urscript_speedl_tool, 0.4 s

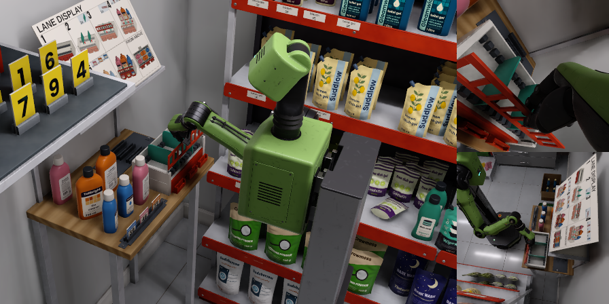R -73 1103 1613, 28 86 42, -84 2 54, 0, tips 15 40 125, 24 52 126, 6 55 125, -10 43 56. Base. Camera 2125, 4 58 81, 100 -7 0

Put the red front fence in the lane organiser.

speedl(in_tool([0.006, 0.002, 0.012, 0.01, 0.01, -0.01]), a=5)
rq_move(255)
set_thumb([0.000, 0.000, 0.000])
set_index([0.000, 0.000, 0.000])
set_middle([0.000, 0.000, 0.000])
set_ring([0.000, 0.000, 0.000])
set_base([0.000, 0.000, 0.000])
